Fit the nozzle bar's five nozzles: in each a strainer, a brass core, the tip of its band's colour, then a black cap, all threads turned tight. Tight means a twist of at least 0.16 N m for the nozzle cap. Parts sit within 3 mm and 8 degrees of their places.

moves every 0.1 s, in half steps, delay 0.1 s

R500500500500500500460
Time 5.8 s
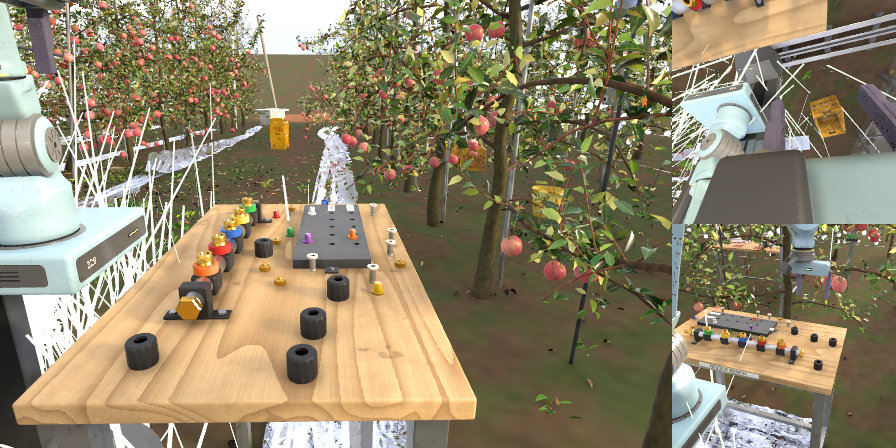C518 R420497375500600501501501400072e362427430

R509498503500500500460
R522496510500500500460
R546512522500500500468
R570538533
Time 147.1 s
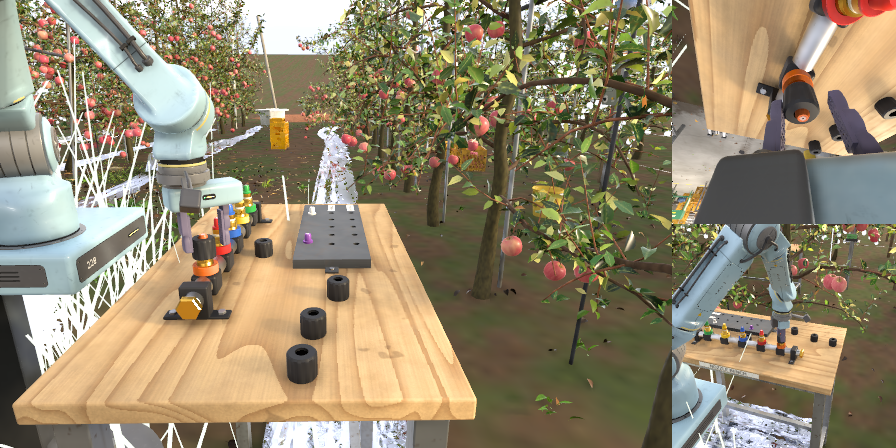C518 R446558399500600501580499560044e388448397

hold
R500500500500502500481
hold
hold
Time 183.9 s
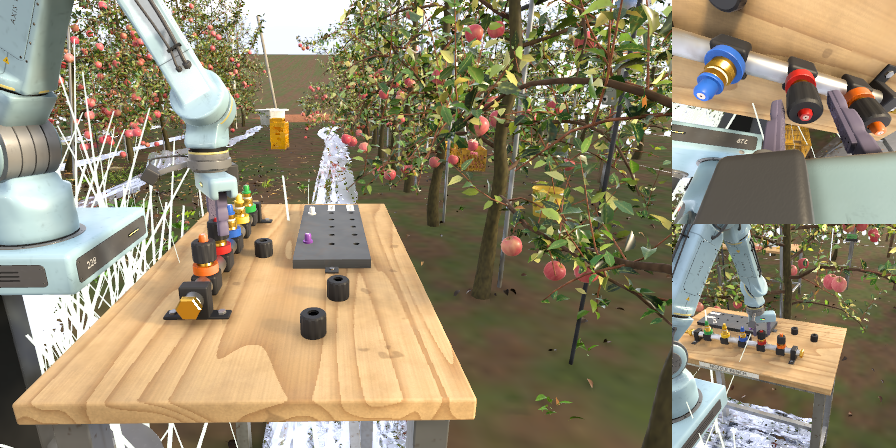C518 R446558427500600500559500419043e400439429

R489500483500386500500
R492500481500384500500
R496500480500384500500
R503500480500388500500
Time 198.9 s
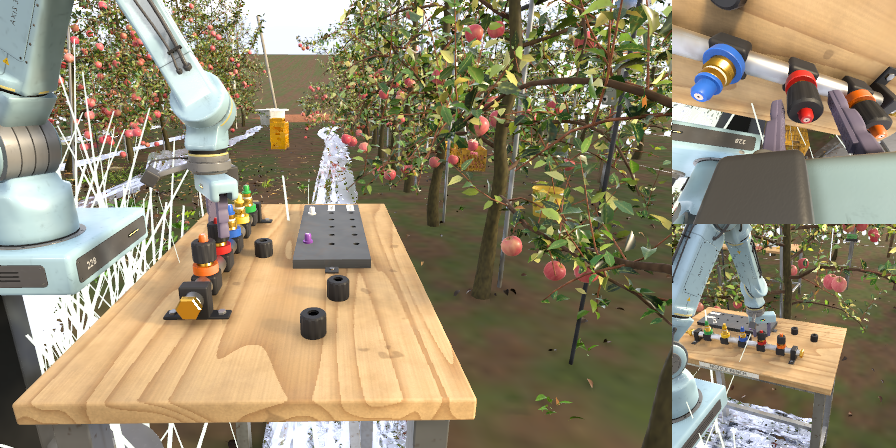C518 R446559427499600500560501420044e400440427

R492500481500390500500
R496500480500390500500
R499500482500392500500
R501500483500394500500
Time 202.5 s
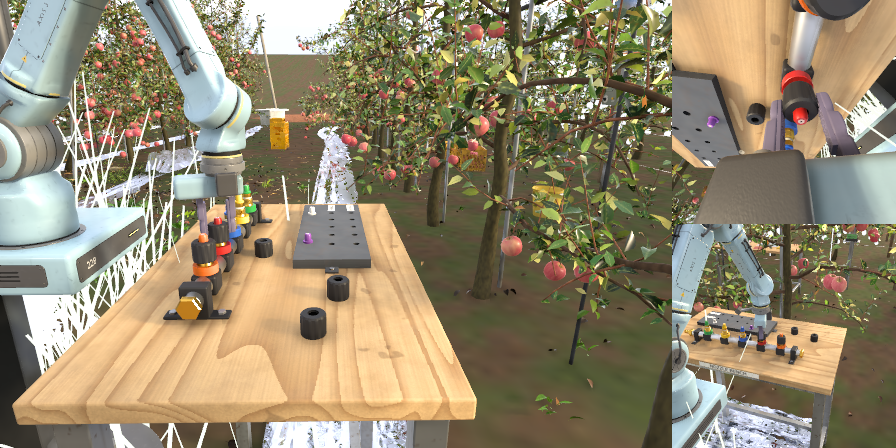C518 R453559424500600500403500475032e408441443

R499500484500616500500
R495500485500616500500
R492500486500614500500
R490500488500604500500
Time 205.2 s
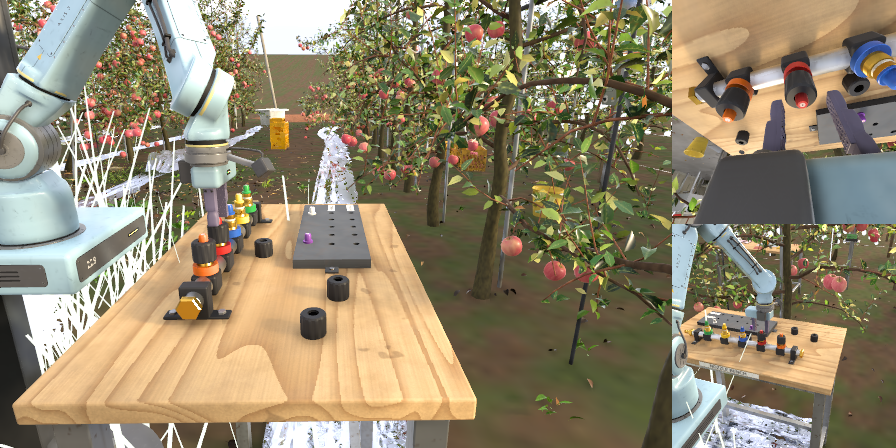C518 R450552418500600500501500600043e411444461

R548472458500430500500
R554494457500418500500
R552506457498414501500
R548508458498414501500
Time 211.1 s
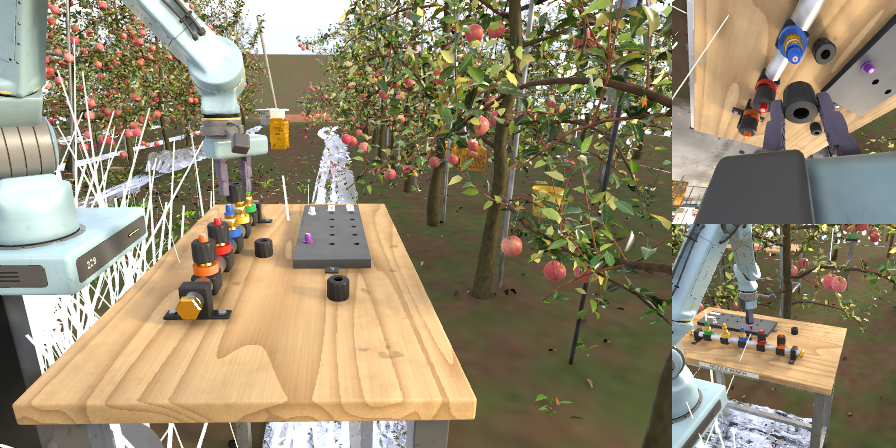C518 R450545437500600500568500573033e392438420

R491516513500486500500
R497506505500496500500
hold
hold
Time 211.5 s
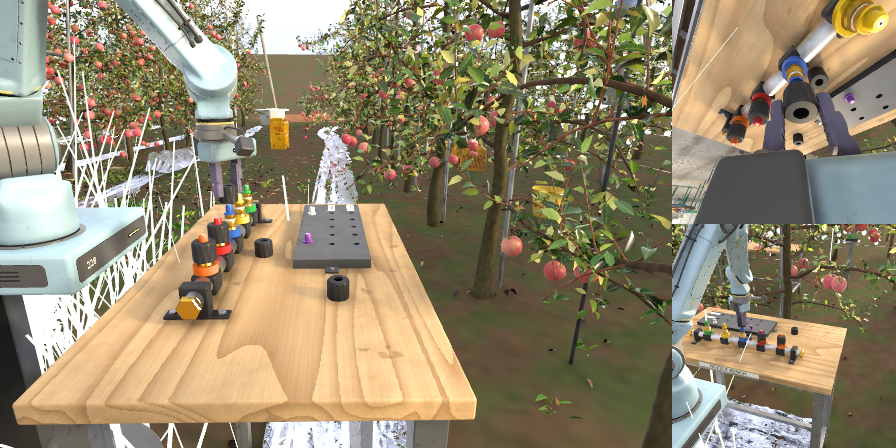C518 R446547441500600500556500583033e393438420

hold
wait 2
R502502499
R501504498
R499506498
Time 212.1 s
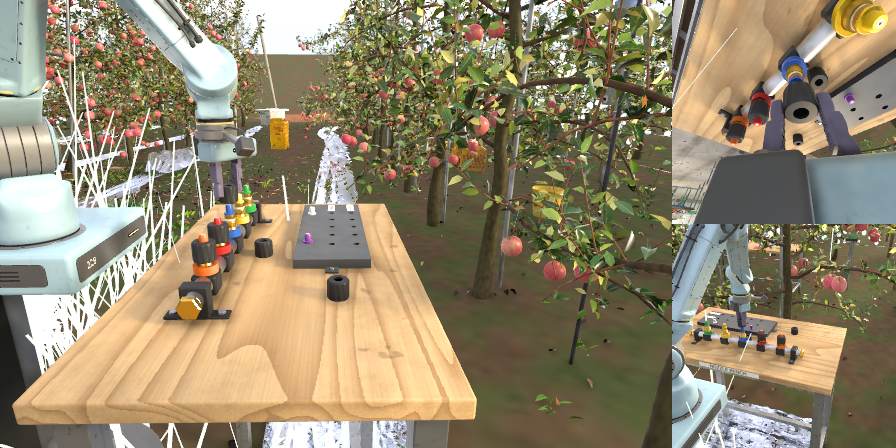C518 R447547441500600501556500583033e393438420

R500510500
R500510500
R500510500
R500510500
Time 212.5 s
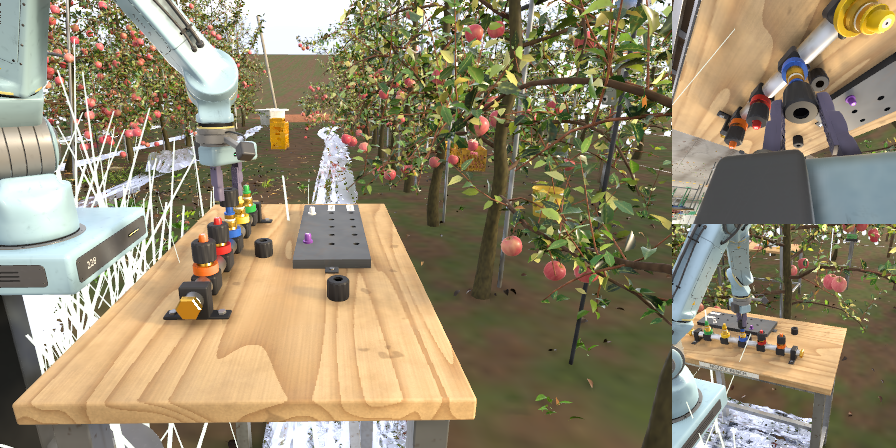C518 R447549441500600501556500583033e394439419

R500510500
R500510500
R500510500
R500512500
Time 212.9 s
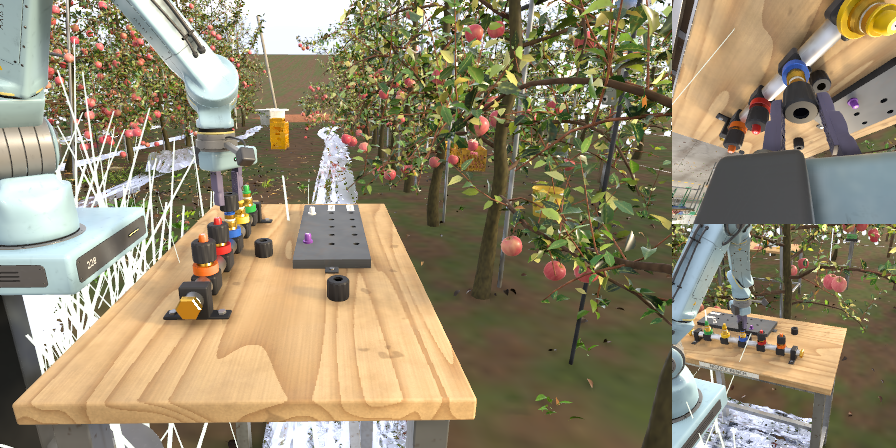C518 R447551441500600501556500583033e396440419

R500512500
R500510500
R500510500
R500510500
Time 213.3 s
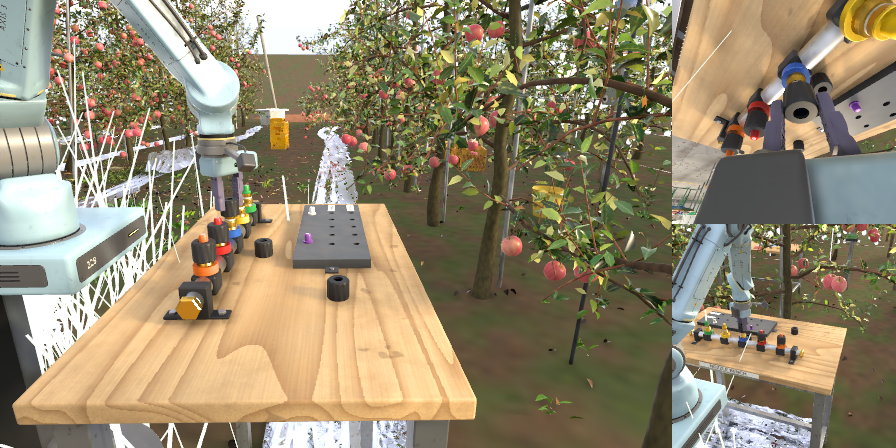C518 R447554441500600501556500583033e397441419

R500510500
R500510500
R500510500
R500508500
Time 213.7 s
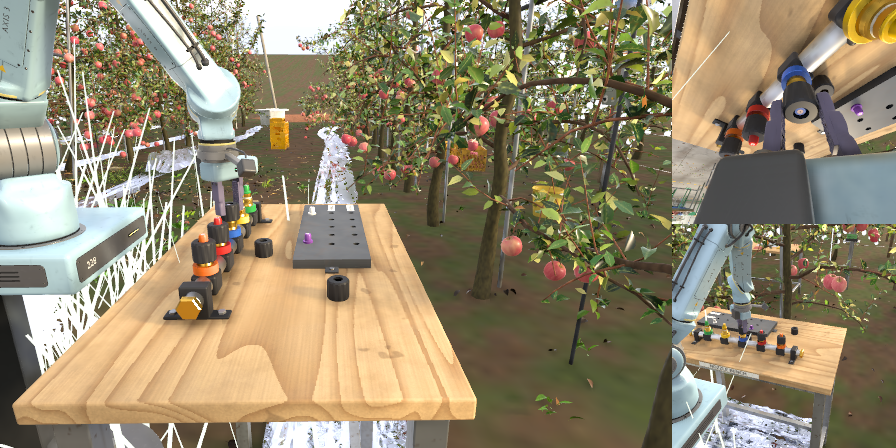C518 R447556441500600501556500583033e399442418

hold
hold
R498502499
R498500499
hold
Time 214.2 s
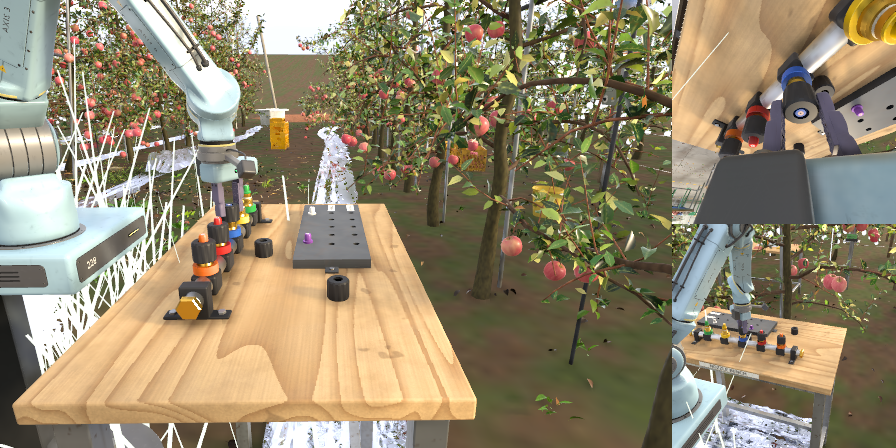C518 R447556441500600501556500583033e399442418

R500502500
R500504500
R500506500
hold
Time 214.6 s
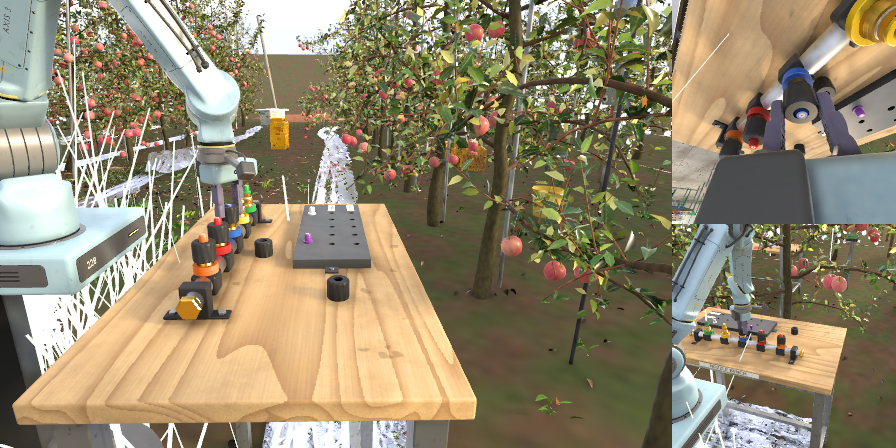C518 R446557441500600501556500583033e399442418

hold
R499502502500530500500
R496502507500562500500
R495502510500588500500
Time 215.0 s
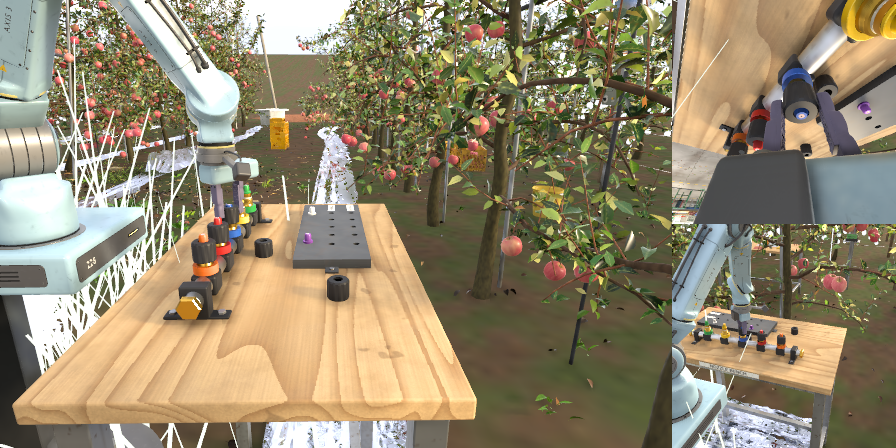C518 R446557441500600501568500574033e400442419

R496502514500604500500
R498502515500614500500
R501502516500616500500
R503502516500616500500
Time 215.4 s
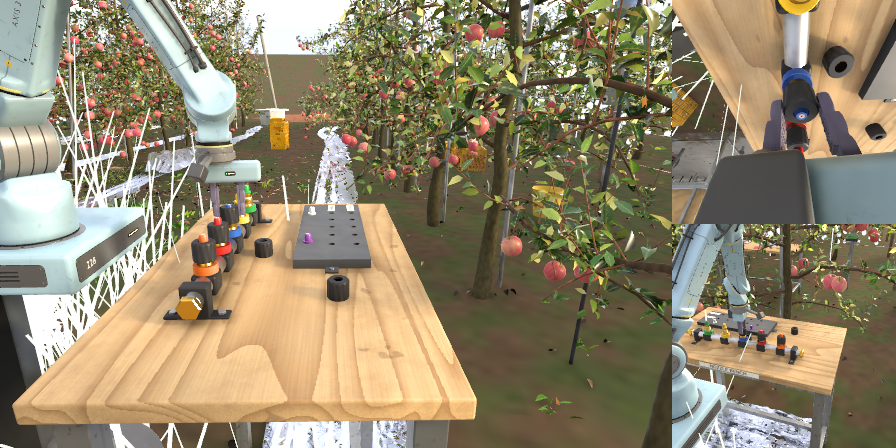C518 R445557444500600501600500506033e400439428

R506502515500616500500
R510502514500616500500
R512502511500614500500
R513502509500614500500
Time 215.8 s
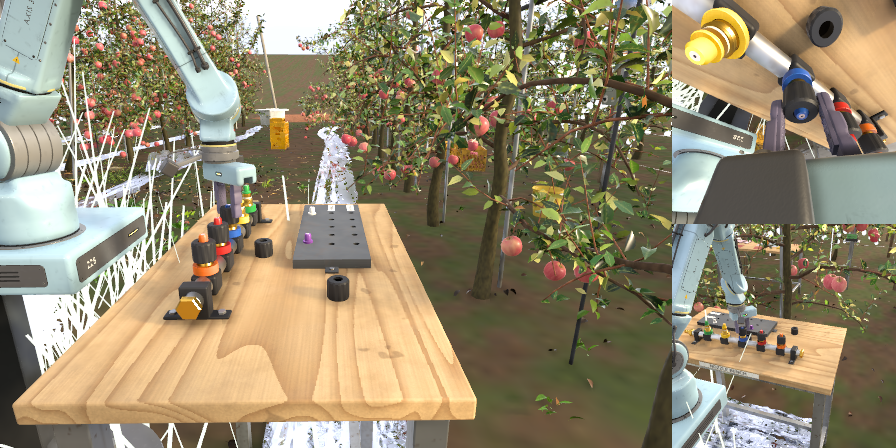C518 R446557447500600500570501428033e401438438

R514502506500614500500
R515502502500616500500
R516502499500616500500
R515502495500614500500
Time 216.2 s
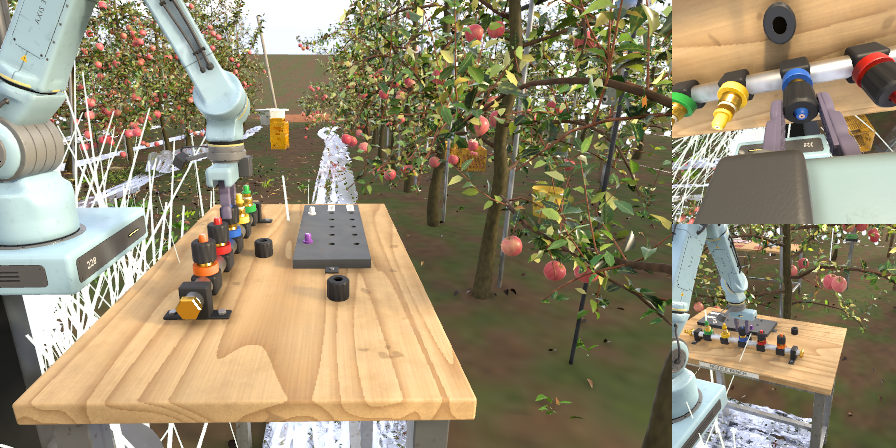C518 R449557448500600500492500400033e403438446

R515502494500614500500
R512502490500614500500
R509502489500616500500
R507502488500614500500
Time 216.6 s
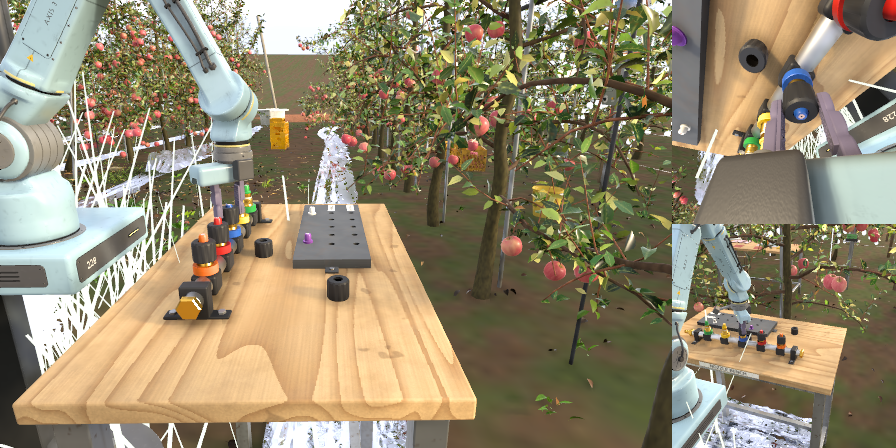C518 R452557446500600500420500440033e405439453

R504502486500614500500
R500502485500614500500
R498502486500614500500
R494502487500614500500
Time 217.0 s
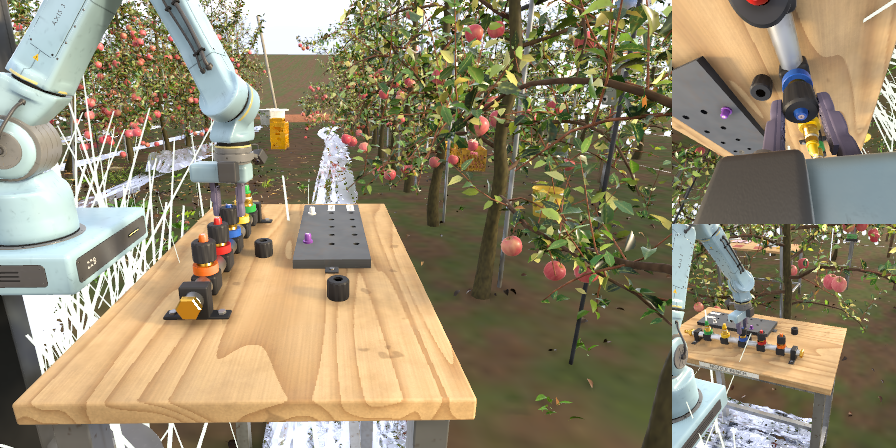C518 R453557443500600500402500521033e407440460

R492502488499612498500
R489502491500614500500
R488502493500612500500
R489502497499594498500
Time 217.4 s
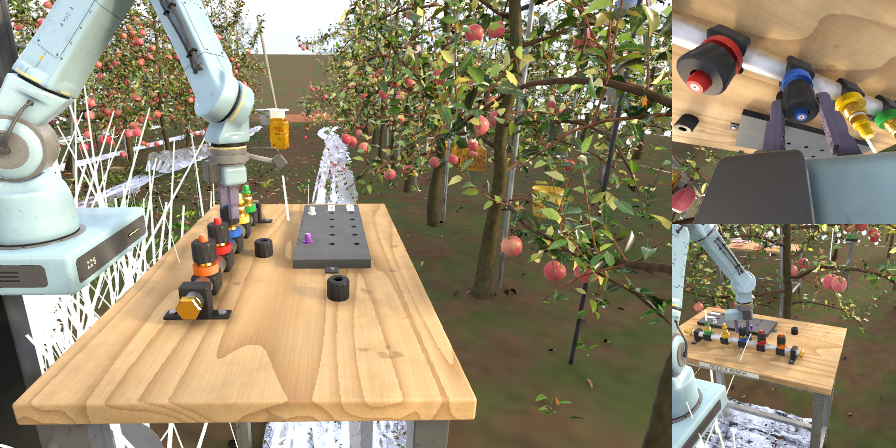C518 R451557440500600500451500587033e408442468

R491502498500570500500
R496502501500540500500
hold
hold
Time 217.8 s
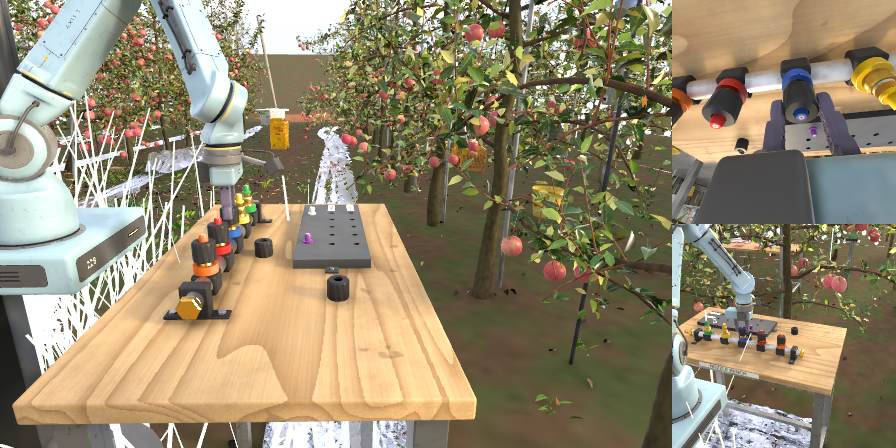C518 R449557440500600500493500600033e408444474

R500500500500500500500
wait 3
R500500500500500500511
hold
hold
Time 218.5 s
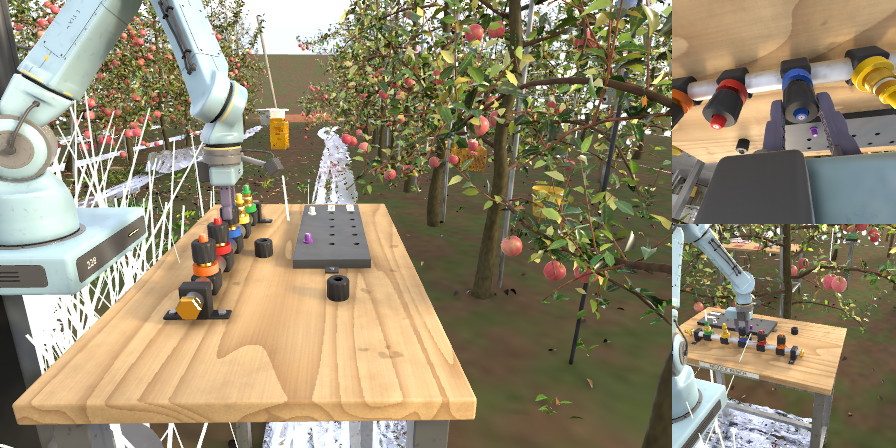C518 R449557440500600499493501600035e408444474

hold
R501500502500496500500
R506500500500476500500
R511500497500448500500
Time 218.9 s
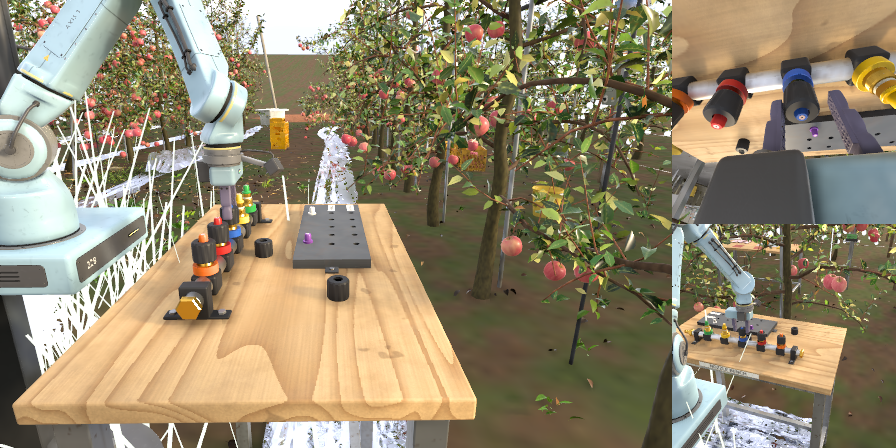C518 R449557440500600499492501600044e408444474

R515500500500418500500
R514500506500398500500
R514500512500388500500
R513500515500386500500
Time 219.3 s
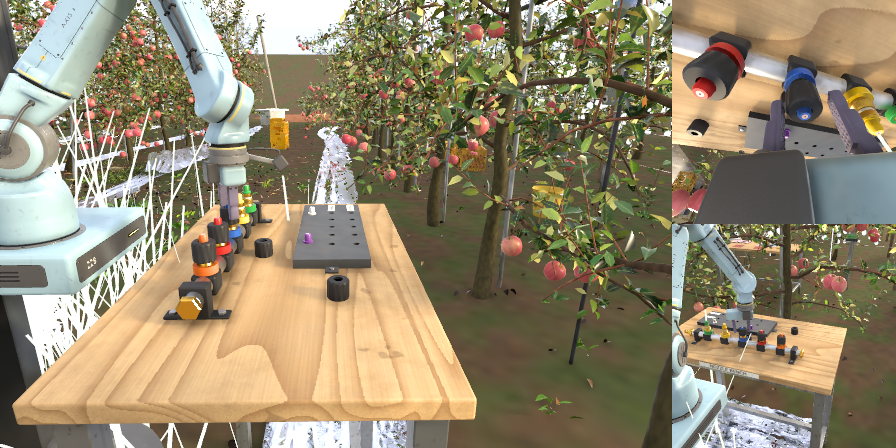C518 R452557440500600499441500580044e408442468

R510500518500386500500
R506500519500386500500
R499500519500386500500
R495500518500386500500
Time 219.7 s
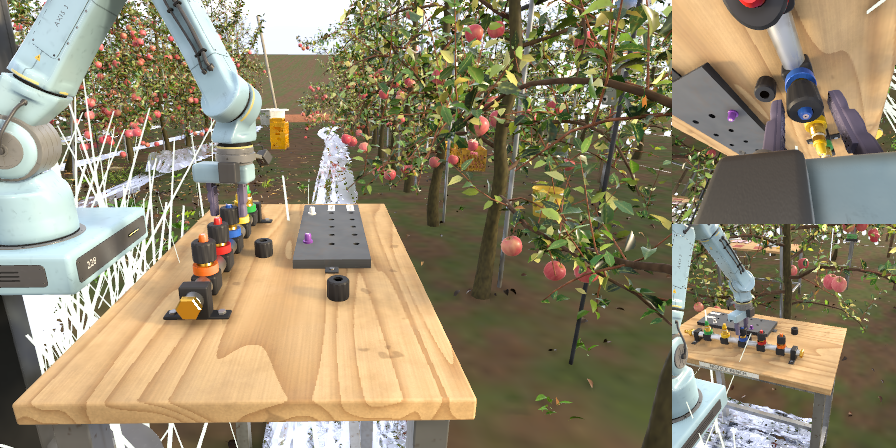C518 R454558444500600500400500507044e407441461

R493502517500386500500
R490502516500386500500
R485500513500388500500
R483500511498388501500
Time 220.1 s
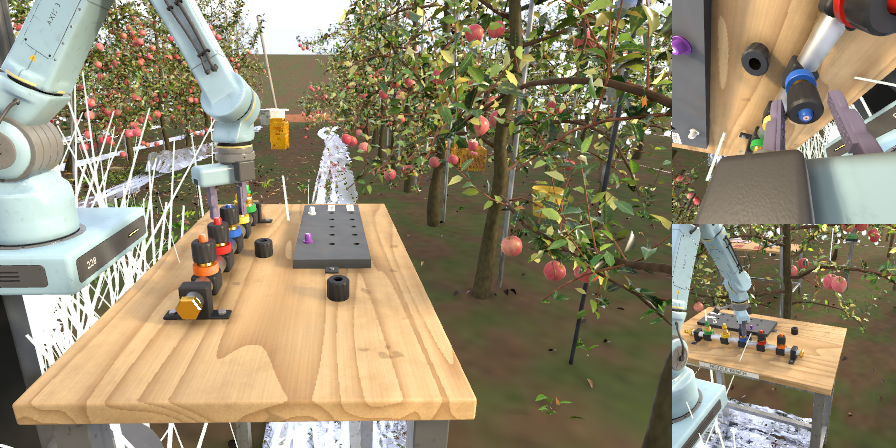C518 R453558447500600500430500429044e406439454

R481500508498386501500
R480500502500386500500
R480500496500388500500
R481500493500386500500
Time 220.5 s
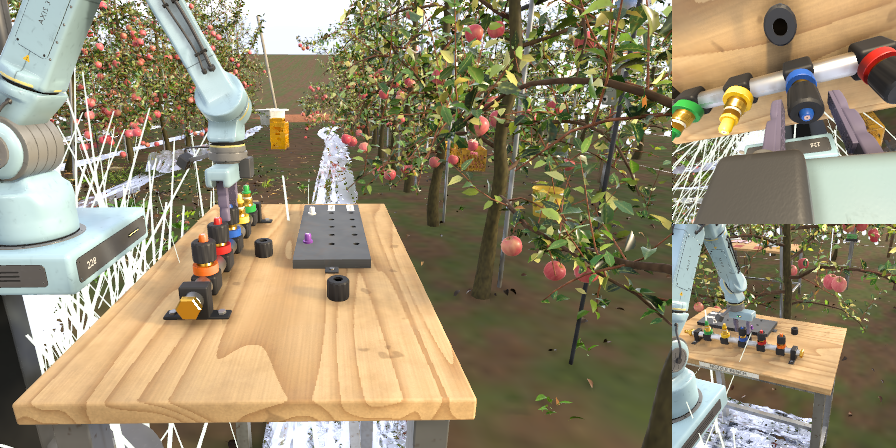C518 R449558449500600500507500400044e403438447

R483500491500384500500
R485500486500386500500
R489500484500386500500e493504450
R493500483500386500500e493506448
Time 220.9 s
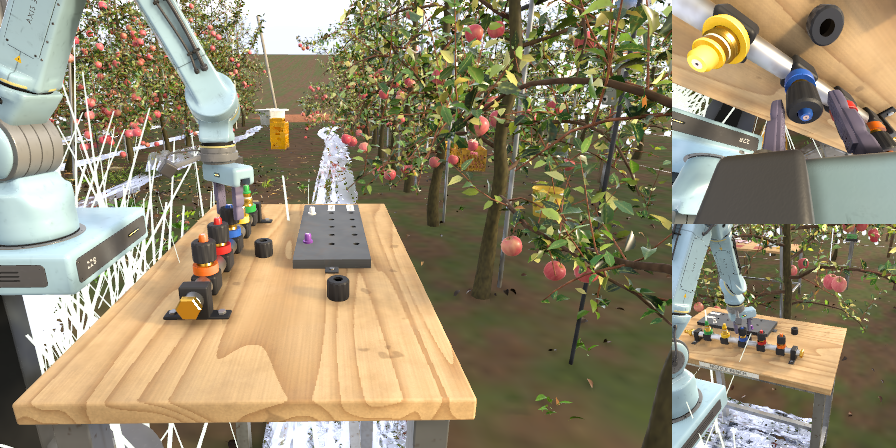C518 R445558447500600500580500440044e401438439

R498500480500386500500
R501500481500386500500
R504500480500388500500
R507500483500392500500
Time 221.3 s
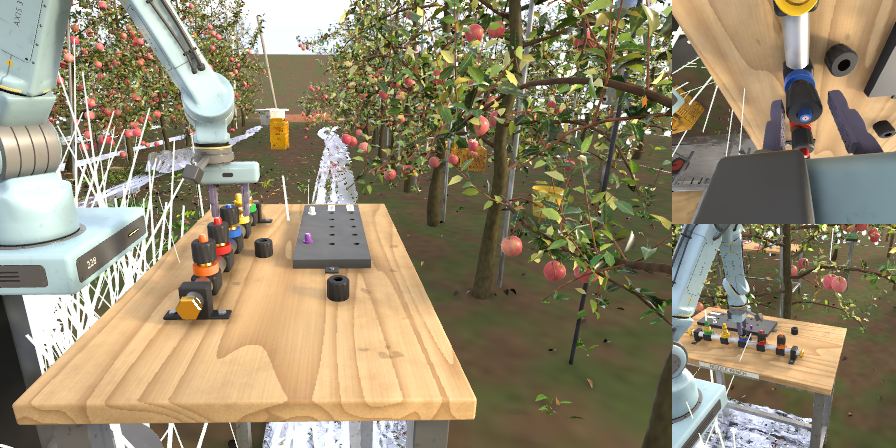C518 R444558443500600500598500521044e400439428

R511500488500406500500
R513500494500424500500
R510500499500452500500
R504500501500480500500
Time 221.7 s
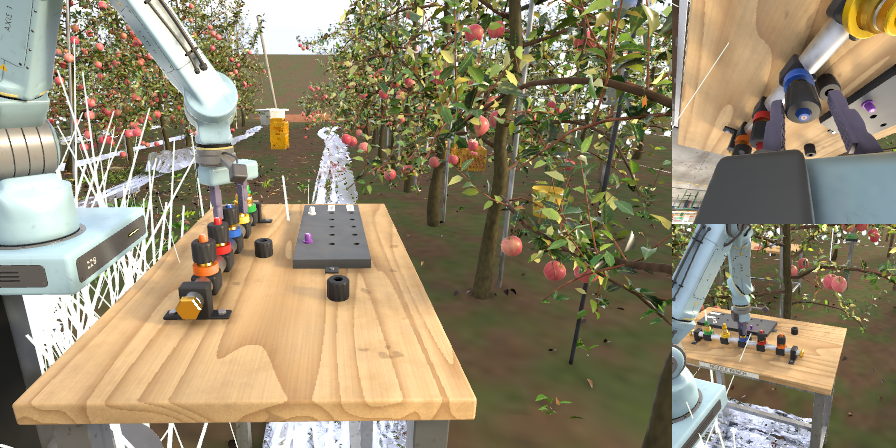C518 R446558441500600501561499580044e400442419

hold
hold
R500502500500500500481
hold
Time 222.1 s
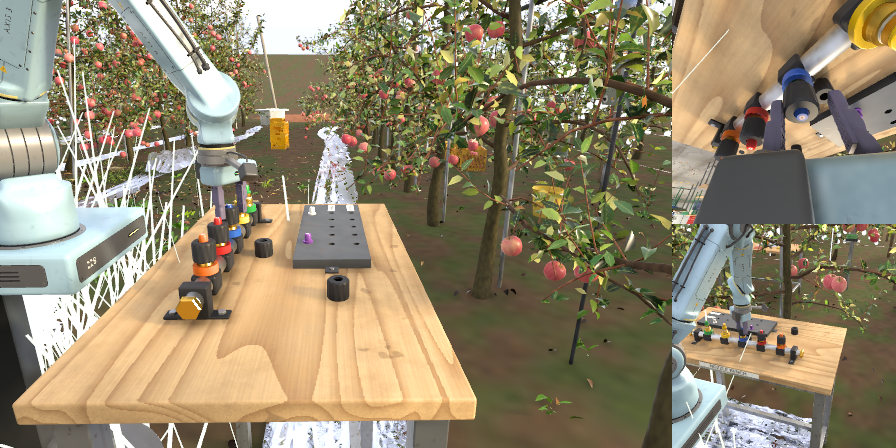C518 R447558441500600501553499585044e400443419

hold
hold
R500500500
hold
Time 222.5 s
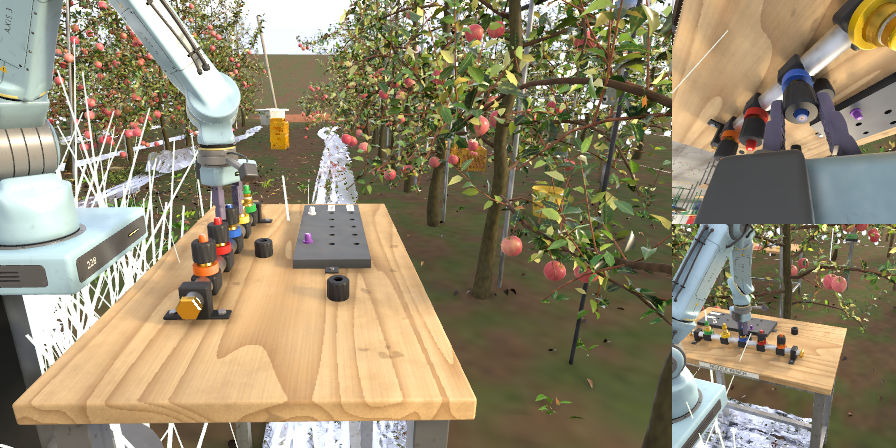C518 R447558441500600501553499585033e400443419

R498500501500510500490
R497500503500536500500
R494500508500564500500
R493500511500590500500
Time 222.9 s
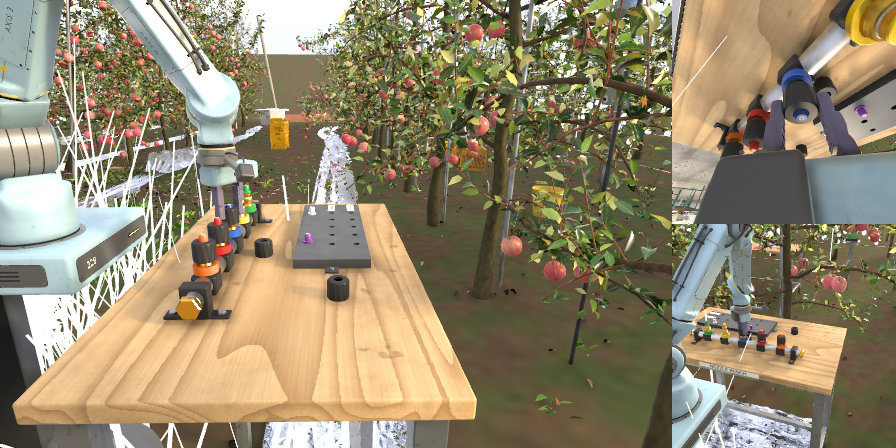C518 R446558441500600500563500578033e400442420

R494500514500606500500
R496500516500612500500
R499500517500614500500
R503500518500614500500
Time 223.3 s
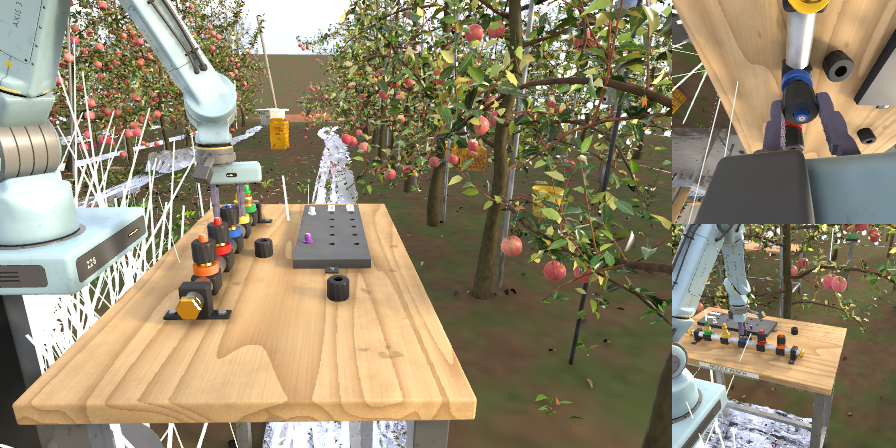C518 R445558443500600500599500515032e400439429

R507500517502614499500
R510500514502614499500
R512500513500614500500
R516500510500614500500
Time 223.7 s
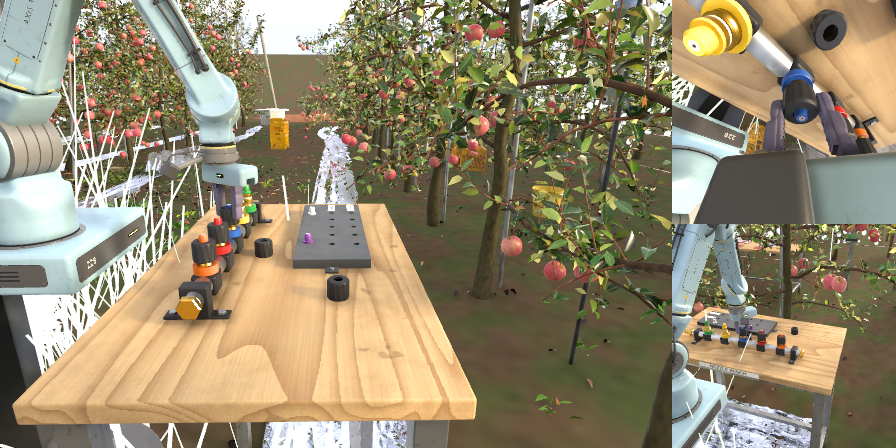C518 R446558447499600500576501435032e402438438

R517500507499616498500
R518500503499616498500
R518500499500616500500
R517500495500614500500
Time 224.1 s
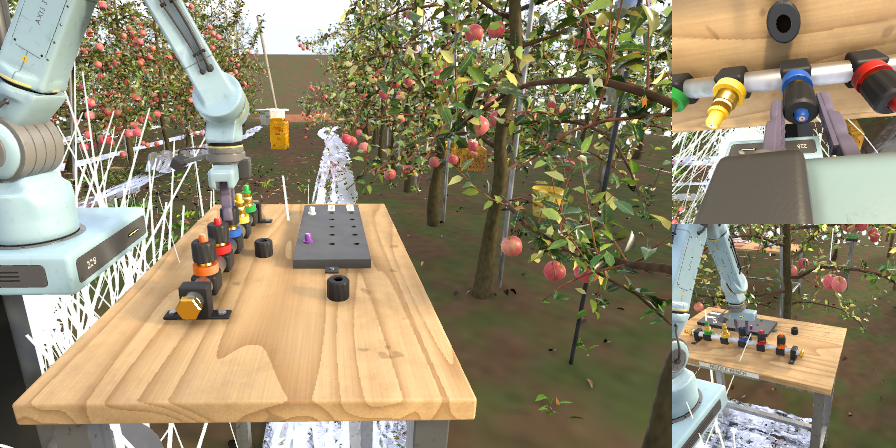C518 R449558448500600500500500400032e404438447

R517500493499614498500
R514500490499612498500
R511500488500614500500
R508500485500614500500
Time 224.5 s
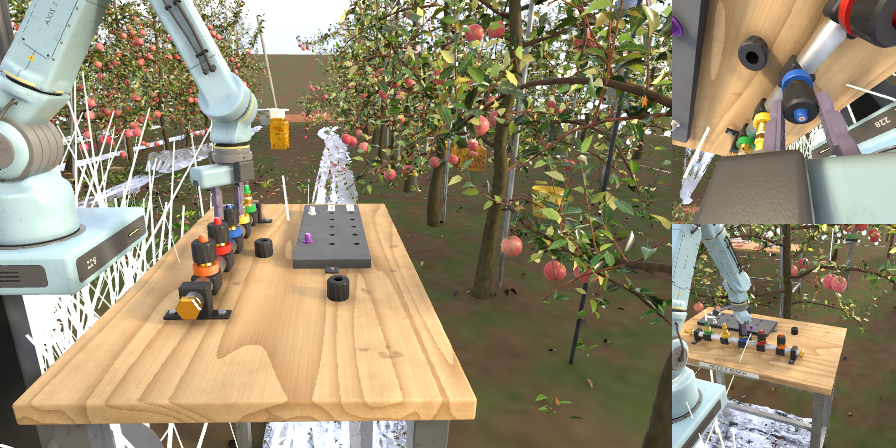C518 R452558447500600500425500434032e406439454

R506500484499614498500
R501500483500614500500
R499500484500612500500
R495500485499614498500
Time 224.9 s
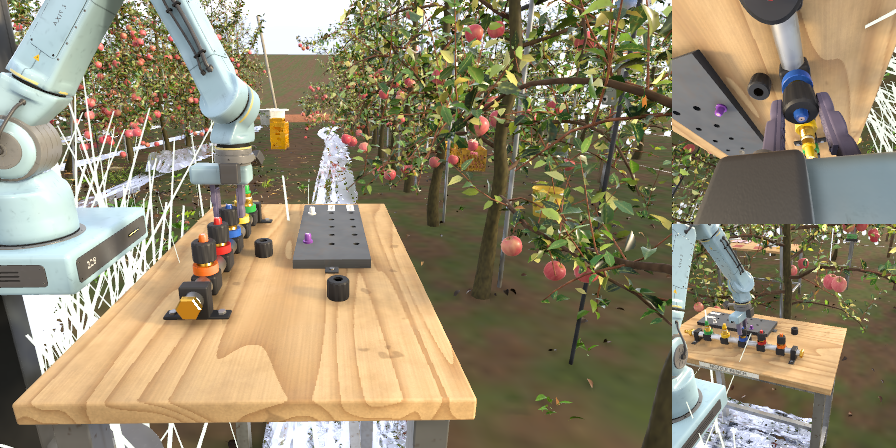C518 R453558443500600500401500514032e407441461

R492500486499614498500
R488500489500614500500
R487500491500608500500
R488500495500590500500e500506529
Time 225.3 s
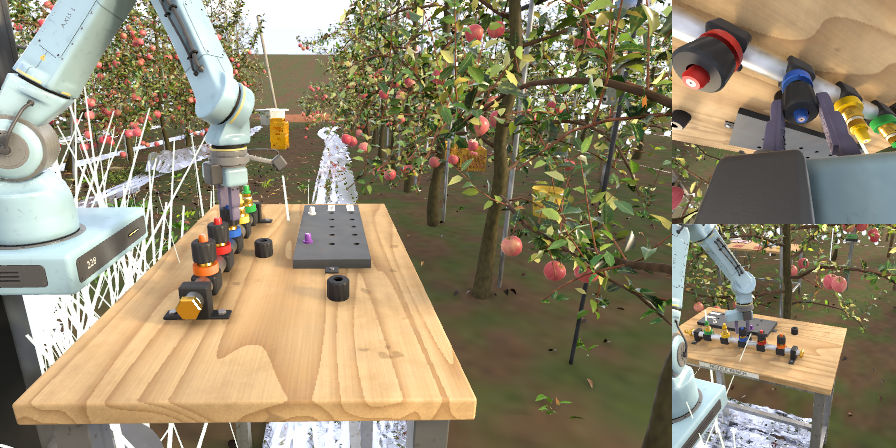C518 R451558441500600500446500584032e408443469

R491500497500564500500e499504519
R496500499500532500500
hold
hold
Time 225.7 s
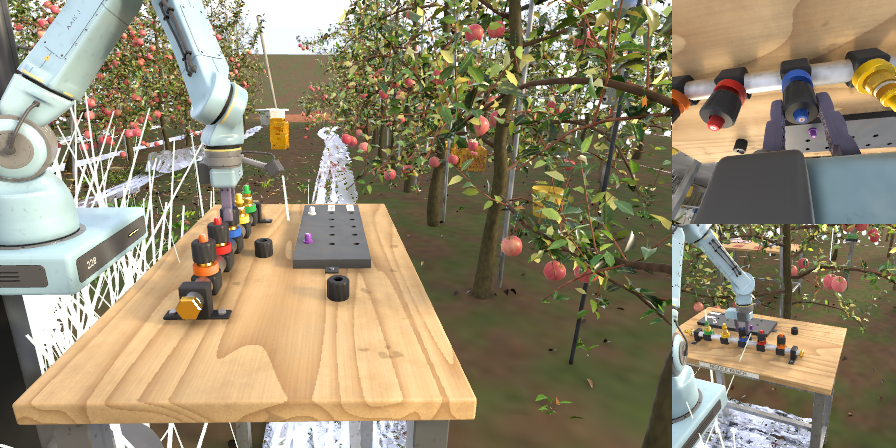C518 R449558440500600500492500600032e409444474

R500500500500500500511
hold
hold
hold
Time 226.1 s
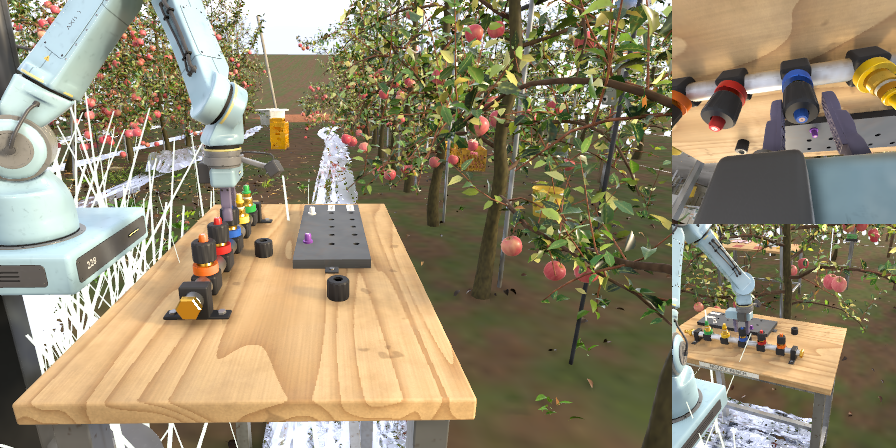C518 R449558440500600500493500600043e409444474

R502500499500490500500
R508500498500464500500
R511500497500436500500
R515500502500410500500
